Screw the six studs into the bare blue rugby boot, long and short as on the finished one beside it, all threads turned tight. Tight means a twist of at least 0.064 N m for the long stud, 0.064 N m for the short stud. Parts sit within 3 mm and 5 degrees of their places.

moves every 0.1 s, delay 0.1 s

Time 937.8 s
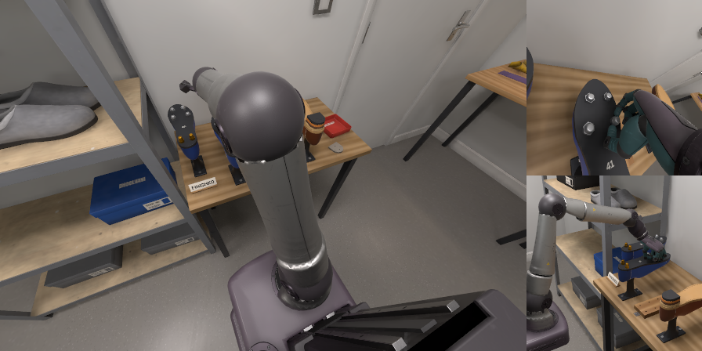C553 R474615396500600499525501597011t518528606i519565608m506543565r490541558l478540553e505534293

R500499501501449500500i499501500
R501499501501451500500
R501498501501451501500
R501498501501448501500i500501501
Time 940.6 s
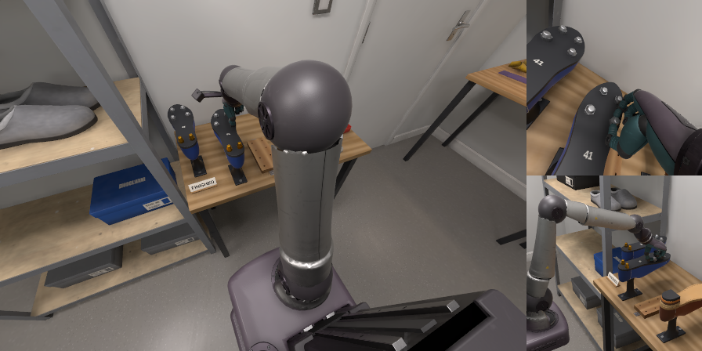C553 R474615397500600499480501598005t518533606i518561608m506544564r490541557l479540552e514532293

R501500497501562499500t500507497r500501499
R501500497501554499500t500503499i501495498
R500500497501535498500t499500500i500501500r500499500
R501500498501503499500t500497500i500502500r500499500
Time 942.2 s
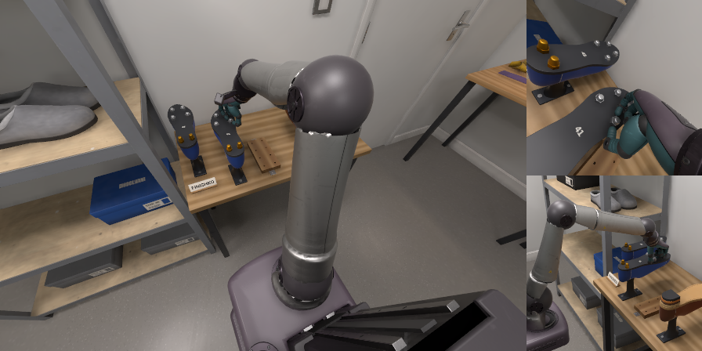C553 R474615397502600500422502562013t518527606i518567607m506545563r490541556l478541551e526535304

R500499499499451502500i500495500
Rt500504500i500495500l500499507
R501499498500488501500t500498500i501495500
Ri501495500
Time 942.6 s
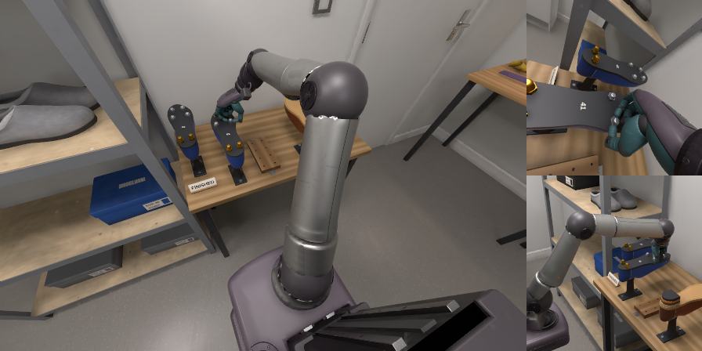C553 R473615397501600500401501512008t517531607i518563608m506543573r490540565l479539558e532542318

Ri501495500
R501500500500504500500t500502499i500498499m500500499
R502500499500522500500t501506498i501496497m500500497r500500497l501500498
R503500499500543500500t501509496i501493495l501500497
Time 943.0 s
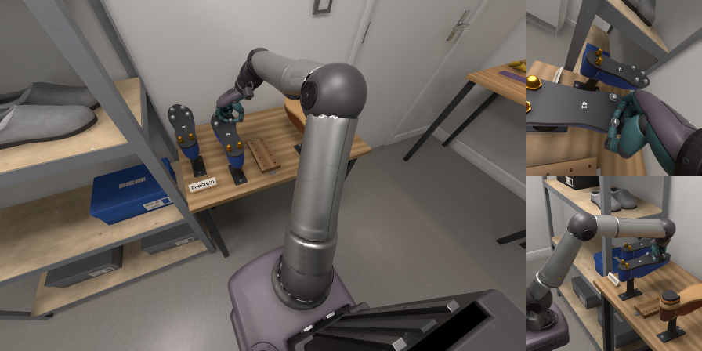C553 R473614397500600500400500506008t517529607i519559609m506543575r490540566l478539560e532542318

R503500498500558500500t501508496i501492495m500500497r500500497
R503499498500563500500t501509497i502490495m500500497r500500497l501500497
R503499498501561501500m500500497r500500497
R502499497501557501500t500507497m500500497l500500498
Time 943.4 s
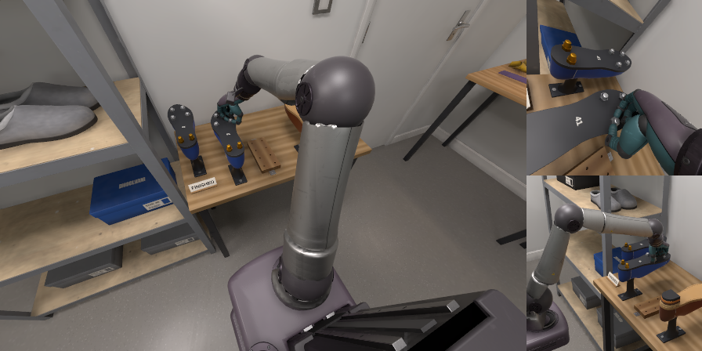C553 R474615397501600499417501556005t518532606i518560608m507544571r490540563l479539557e527535306

R502500497501553501500m500500497r500500497l500500498
R501500497501550501500m500500497l500500498
R501500497501549500500
R500499497501551500500m500500497r500501498l500501498
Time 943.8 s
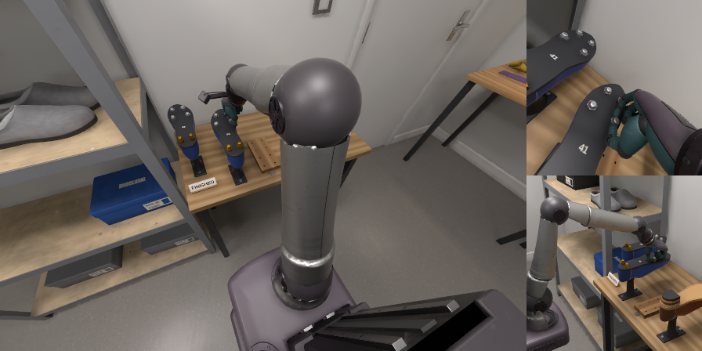C553 R474615397500600499464501593005t518533606i520560608m507544567r490540559l479539554e518532295

R500499497501554500500
R500499497501558500500
R500499497501563499500m500501498r500501498l500501499
R500499497501558499500t500504498i500493497m500501499r500501499
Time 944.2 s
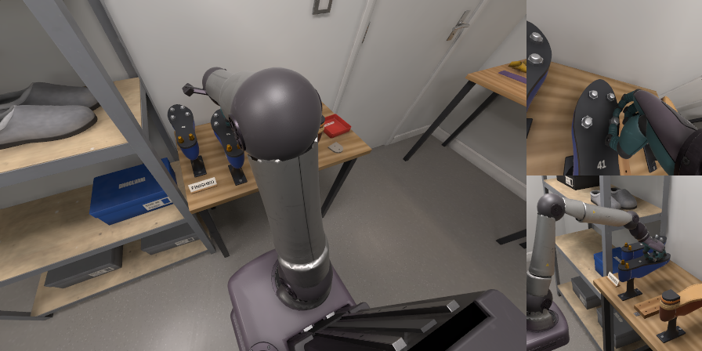C553 R474615396499600499521501598004t518533606i520560608m507544564r490541558l479540552e506533292

R500499497501541499500t500501500i500499500m500500501r500500501l500500501
R500499498501522499500t500498500i500502500r500499501l500499501
Rt500496500i501504500m500499501
Rt500494499i500506499m500499502r500500501l500499501
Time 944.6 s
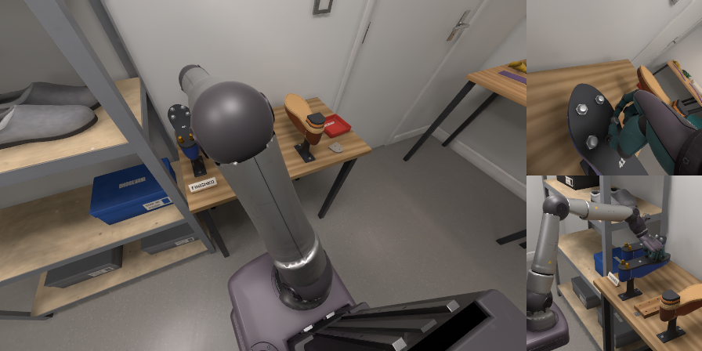C553 R474614396500600500566500575006t518532606i519561609m507544564r490541558l478540552e495538295

Rt500496500i499506499m500499505r500500502l501499504
Ri498503499m500500506r499501505l501499503
Rt499500501i498500500m500500506r500500504
Rm500501505r500500504l500500502
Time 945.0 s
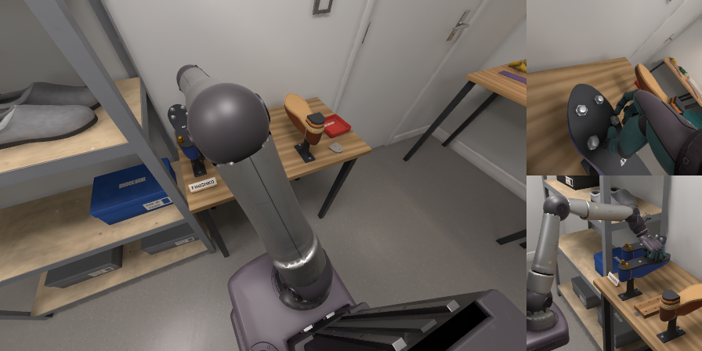C553 R474615396500600500568500574013t518527606i519567608m507543568r490541559l479539554e494539296

R501499500500493500500r500500502
R501500500500474500500r500500502
R502500500500455500500m500500501r500500502l500500502
R502500500500443500500
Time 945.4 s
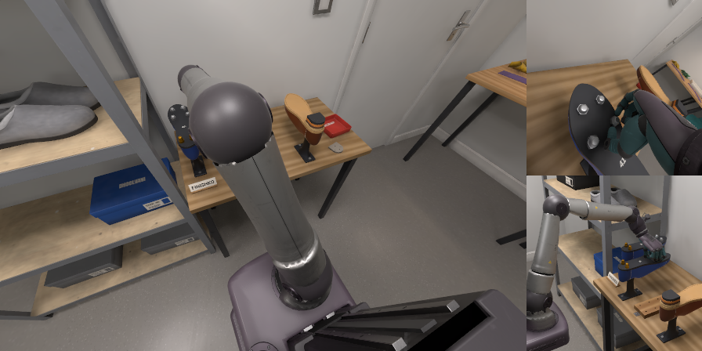C553 R474615396500600500561500579013t517527607i517567608m507544573r490541564l478539557e496538295

R502499500500440500500
R501499500501443500500r500499501l501500501
R501499501501446500500
R501499501501449500500
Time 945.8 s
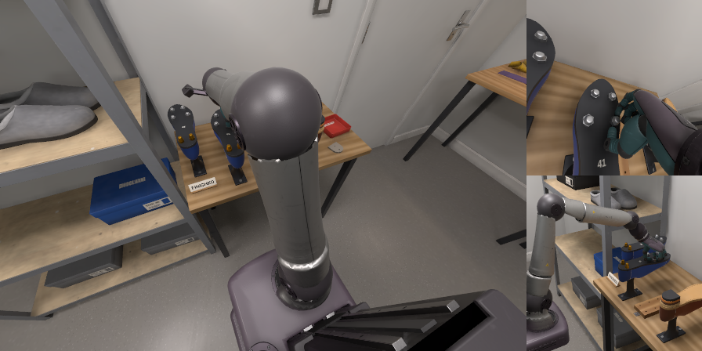C553 R474615396500600499503501600013t517527607i518566607m507543574r490541566l478539559e509533293

R501499501501450501500
R500499501501450501500
R500499501501446501500i499501501
R499499500500441501500
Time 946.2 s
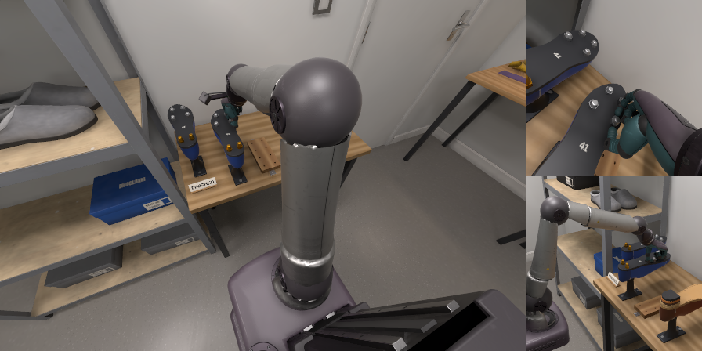C553 R474615397501600499455501589013t517527607i518566607m507543574r490540566l479539559e520532297

R499499500500437501500
R499499500500436501500t500504500i500497501
R500499500500450502500t500505500i500496501
R501499499500469501500i501495500
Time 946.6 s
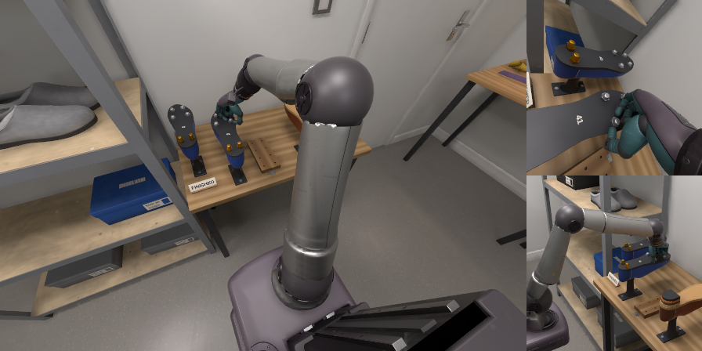C553 R473615397501600500407501537012t517528607i517566608m507543574r490540566l479539559e529538311

Rt501498500i501495500
Ri501495500
Ri500495500
R501500499499500500500t500502498i500498498r500500499
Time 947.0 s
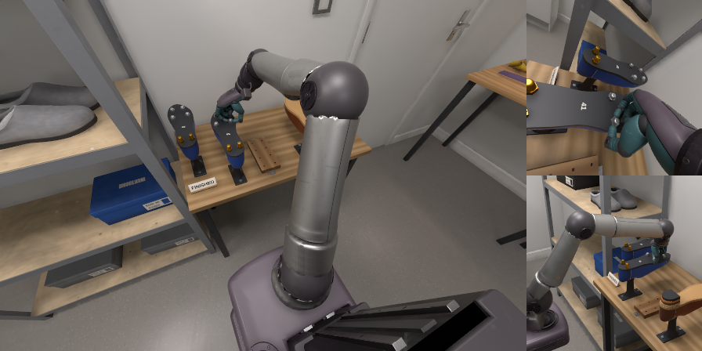C553 R473615397500600501401500511008t517530607i518561608m507543574r490540566l479539559e532542317

R502500499500518500500t500507497i501495496m500500497r500500497l500501498
R502500499500541500500t501510496i502492495l500500497
R503499499500557500500m500500497r500500497
R503499498501562501500t501508497i502490496m500500497r500500497l501500498
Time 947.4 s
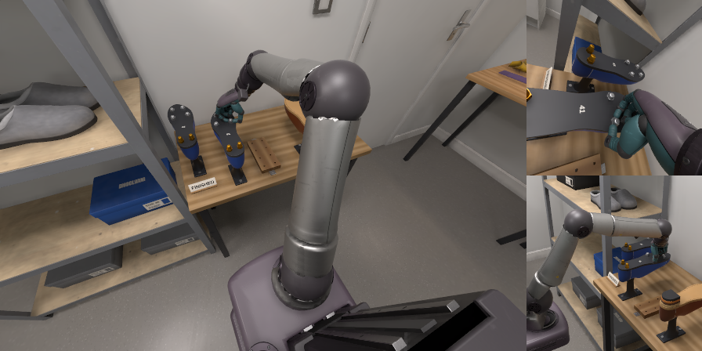C553 R473615397501600500404501526006t518531605i518560607m507544572r490540564l479539558e530539313

R503499498501561501500i501490495m500500497r500500497l501501498
R502500497501556501500m500500497r500500497l501501498
R502500497501553501500m500500497r500500497l500500498
R502500497501551501500m500500497l500500498
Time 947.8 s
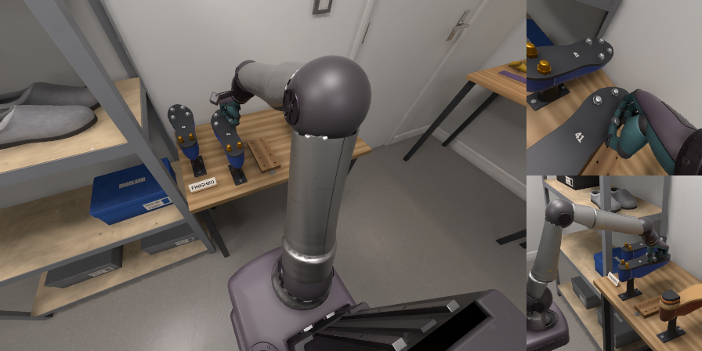C553 R474615397501600499441501580005t519532606i518560608m507544568r491540561l479540555e522533299

R501500497501551500500m500500497r500501497l500500498
R501500497501551500500
R501499497501555500500t499507497m500501498l500501499
R501499497501562499500
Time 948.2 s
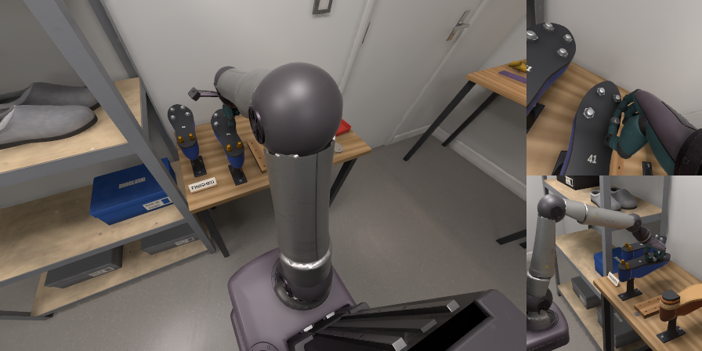C553 R474615397500600499492501600005t519533606i518561608m507544565r491541558l479540552e512532293

R501499497501560499500t499504498i501493497
R501499497502544499500t500501500i500499500m500499501l500499500
R501499498502515499500t501498500i500502500
R501500499501480499500t500496501i499504500
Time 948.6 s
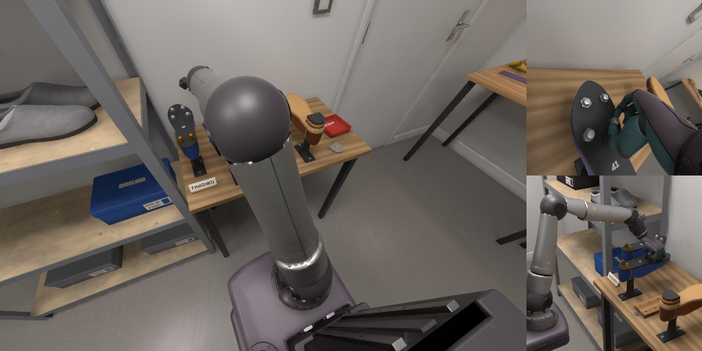C553 R474615396499600499551501586005t518533606i518561608m507544564r491541557l479541552e499536294

R502500500500455500500t500494500i499505499
R502500500500445500500t500497500
R501499500500444500500
R500499501501447500500i500502501
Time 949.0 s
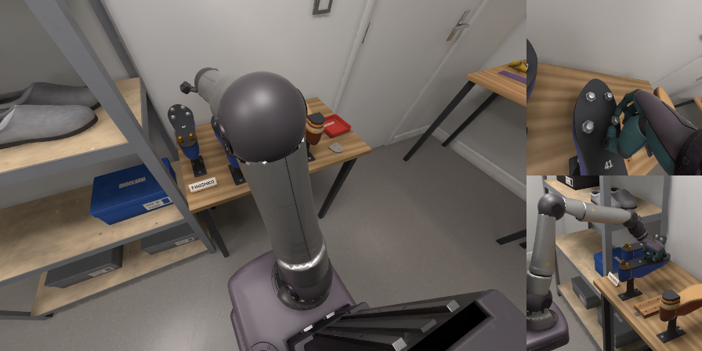C553 R474615396500600499521501598012t519528606i518565607m507543565r491541557l478540552e506534293

R501499501501449500500
R501499501501450500500
R501499501501449500500
R500499501501446501500i499501502
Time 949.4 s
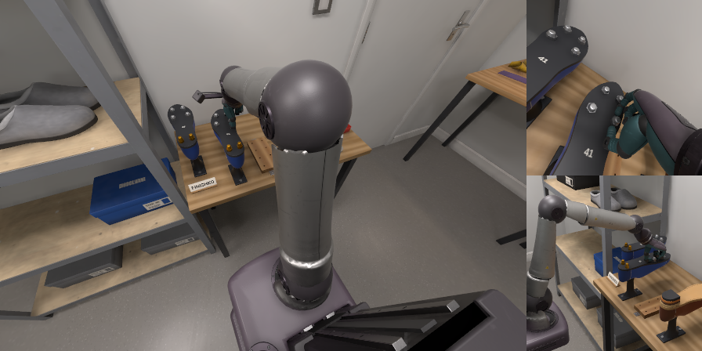C553 R474615397501600499464501593012t519528606i518566607m507543565r491541557l478540552e517532295

R499499501500443501500
R499499500500437502500
R498499500499432502500t499503500i500497501m500500508r500499507l501499506
R499499499500444502500t499505500i501495500m500500510r499499509l500499508
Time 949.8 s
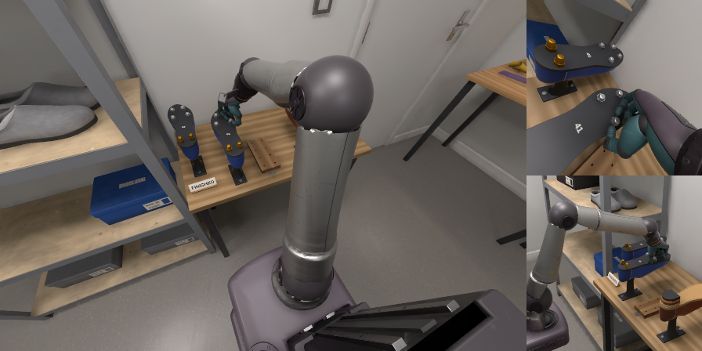C553 R474615397502600500417502556012t519528606i517566608m507543565r491541557l478540552e527535306

R501500499500462502500i501494499l500500507
Rt499499500i501494500
Ri500495500
R500499499499497500500t499499499i500499499
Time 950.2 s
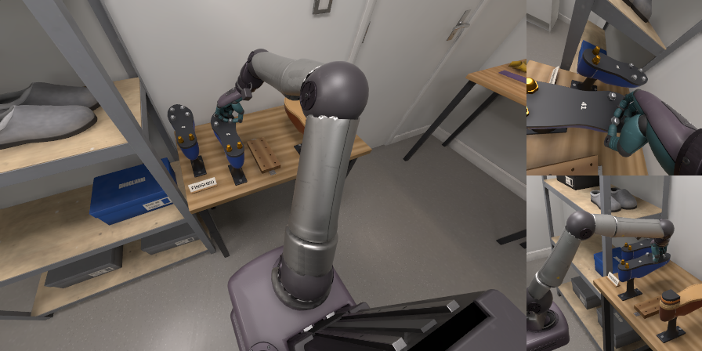C553 R473615397500600501401500511006t518531606i518561608m507543574r490540566l478539559e532542317

R501500499t500504498i501496497m500500498r500501498l501500498
Rt501508497i502493495m500500497r500500497l501500497
Rt501508497
R501499499500501500500t501508497i502490495m500500497r500500497l501500497
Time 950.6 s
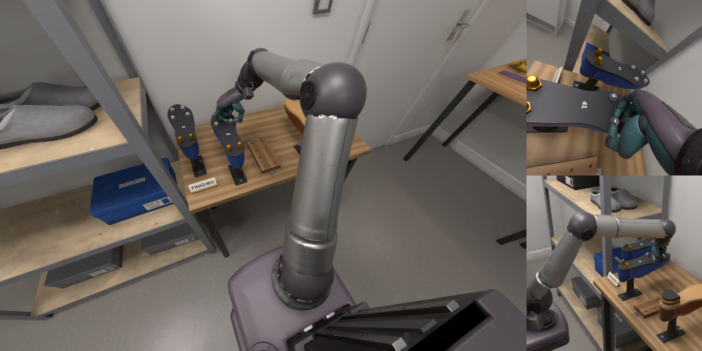C553 R473615397500600500400500506006t517531605i518560608m507543574r490540565l479539559e532542318

R501500499500516500500m500500497r500500497
R501500499500537500500m500500497l501501498
R502500498500553500500m500500497r500500497l500500498
R502500498501562500500
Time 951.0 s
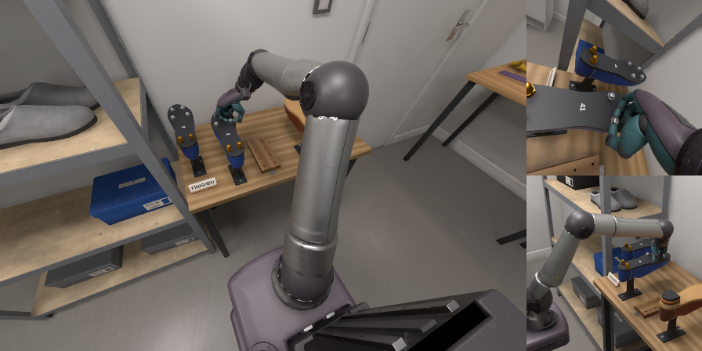C553 R473615397500600500402500521005t518532606i519560608m507543569r490540561l479539555e531540315

R502500498501561500500m500500497r500501497l500500498
R502500498501557501500
R502500497501553501500m500500497r500501498l500501498
R501500497501550501500
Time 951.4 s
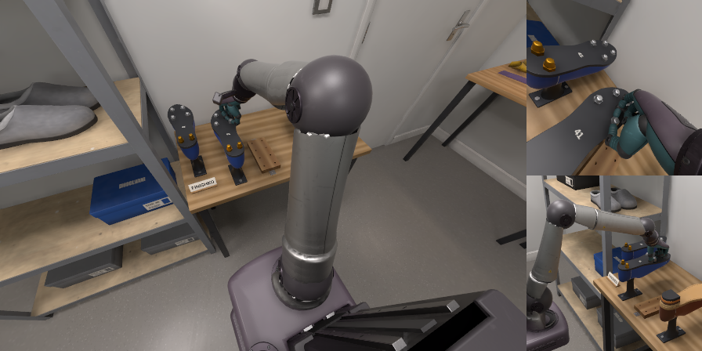C553 R474615397501600499436501577004t518533606i519560608m507544566r490540558l479540553e523533300

R501500497501549500500
R501500497501551500500m500501498r500501499l500501499
R501500497501555500500
R501500497501559500500
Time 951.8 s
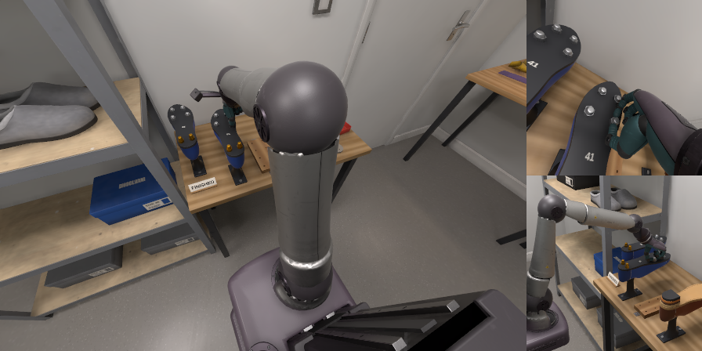C553 R474615397500600499478501598004t518533606i519561608m507544564r490541557l478540552e513532293

R500500497501562499500r500502499
R500499497501559499500t500505498i500493497r500501500
R500499498501542498500t500501499i500498499r500499500
R500500498501518499500t500498500i500501500
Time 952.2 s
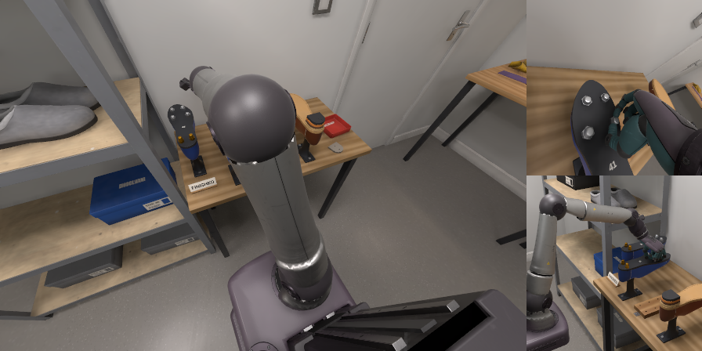C553 R474615396499600499548501588005t518533606i519561608m507545563r490543556l478541551e499536294

R501500499501486499500t500496501i501504500r500499500
R501500500500461500500t500494501i500505500
R501500500500446500500t500496500
R502499500500442500500
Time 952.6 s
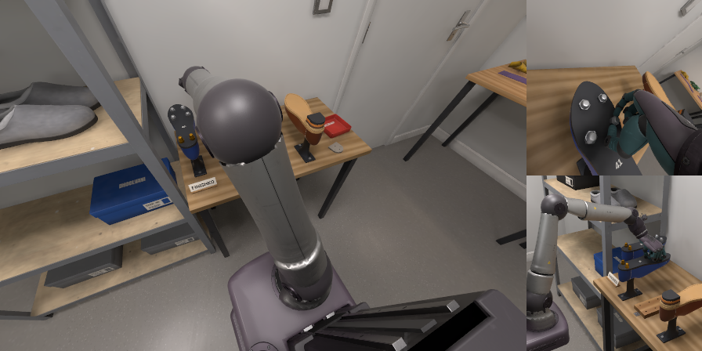C553 R474615396500600500548500588010t518529606i519564608m507545563r490541556l478541551e499536294

R501499500501443500500
R501499501501446500500i500502501
R501499501502449500500
R501499501501450501500
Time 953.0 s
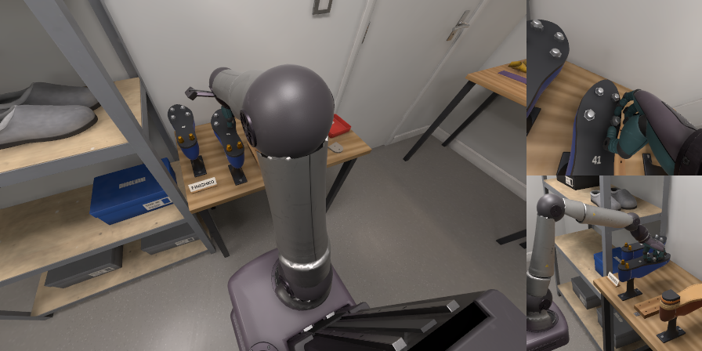C553 R474615396501600499487501599013t518527606i519566607m507545563r490541556l478541551e512532293

R500499501501450501500
R499499501500446501500
R499499501500441501500
R499499500500437501500
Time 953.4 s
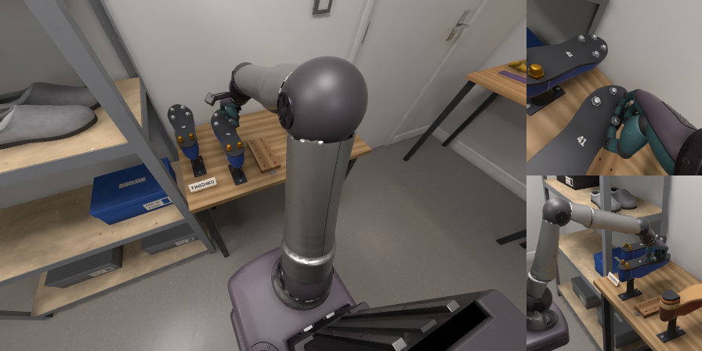C553 R474615397501600500443501582013t518527606i519566607m507545563r490541556l478541551e523533300

R499499500500438502500t499504501i499496501m499499511r500499510l501498508
R500499499500453502500t499505501m499499512
R501500499499472501500i499495500
R501500499499487501500t500498500i500495500l500500503
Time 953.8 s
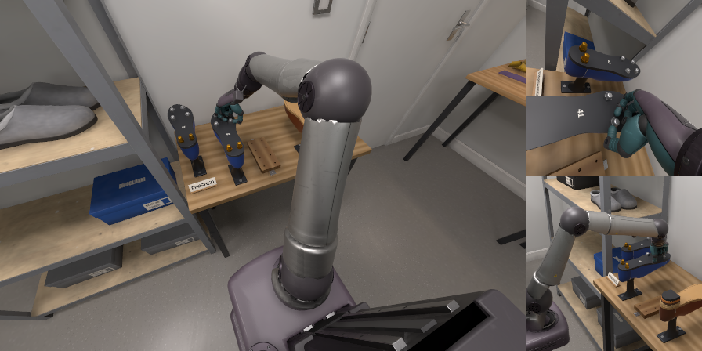C553 R473615397501600501403500524009t518530607i518564608m506543571r491540564l479539557e530539314

R501500499i500499499l500500501
Rt500500499i500498499m500500499r500500499
R501500499500501500500t501506497i501496497m500500497r500500497l500500498
R501499499500513500500t501509496i502492496l501500497
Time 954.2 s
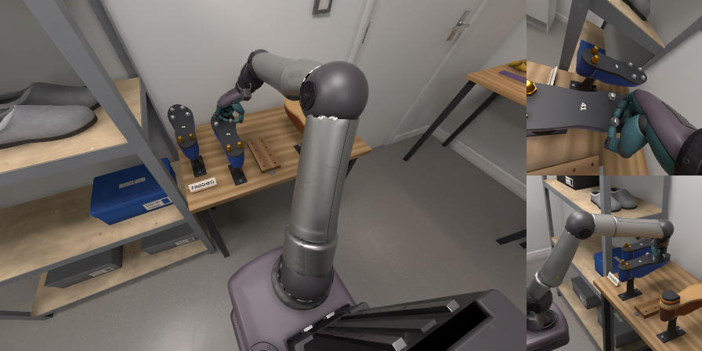C553 R474615397500600500401500513009t518529607i518561608m506543574r490540566l479539560e532541317

R501499499500528500500m500500497r500500497
R502499498500540500500t500508497i501491496m500500497r500500497l501501497
R502499498500546500500m501500497
R502499498501548500500t501508497m501500497r500500497l500500498
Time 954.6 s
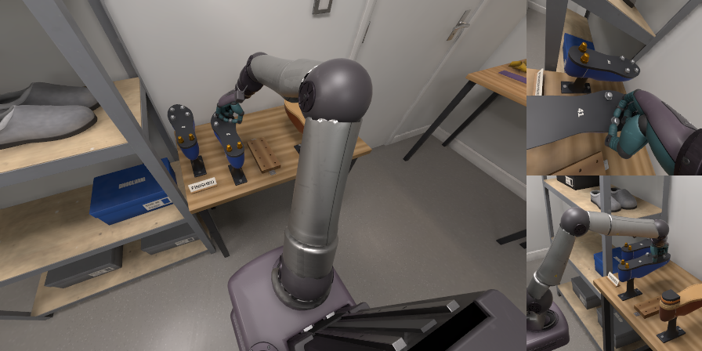C553 R474615397500600500406500535005t518532605i519560607m506543570r490540562l479539556e530538311

R502500499501549500500m500500497r500500497l500500498
R502500498501549500500m500500497l500500498
R502500498501547500500m500500497r500501497l500501498
R503500499501535500500
